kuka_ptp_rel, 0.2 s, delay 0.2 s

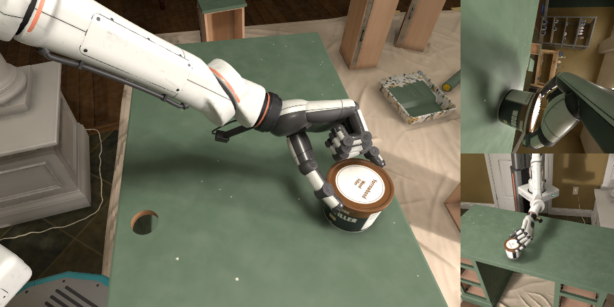R joints 36 35 100 72 -35 -104, 573 -550 865, -26 -80 -55, 95 -30 0, 75, tips 16 1 176, 19 132 178, 9 64 90, -15 61 80, -32 59 73. Torso joints 428. Camera 151 -553 1388, 55 34 -77, 49 -87 -4

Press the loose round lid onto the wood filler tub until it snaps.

PTP_REL {A1 0.03, A2 0.09, A3 -0.11, A4 -0.02, A5 0.04, A6 -0.02}
GRIP(60.2)
SET_thumb({thumb_x -1.2, thumb_y -1.1, thumb_z -0.2})
